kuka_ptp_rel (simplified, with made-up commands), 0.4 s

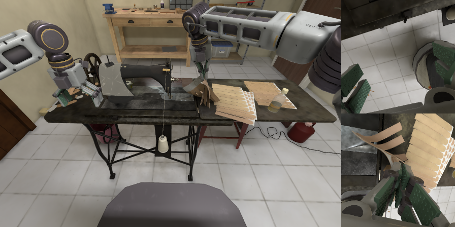R joints 111 16 -108 63 -85 95 -128, 714 -137 945, 14 -29 -95, -17 -95 26, 3. L joints 95 68 -81 107 96 -102 40, 526 347 913, 0 0 -100, 0 -100 0, 112. Torso joints 164. Camera 109 3 1255, 73 2 -68, 2 -100 0

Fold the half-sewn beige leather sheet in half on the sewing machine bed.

R: PTP_REL {A1 -0.57, A2 -3.20, A3 -2.61, A4 6.32, A5 -1.96, A6 -2.50, A7 -2.87}
R: GRIP(4.7)
L: PTP_REL {A1 0.03, A2 -0.05, A3 0.01, A4 0.00, A5 0.01, A6 -0.04, A7 0.05}
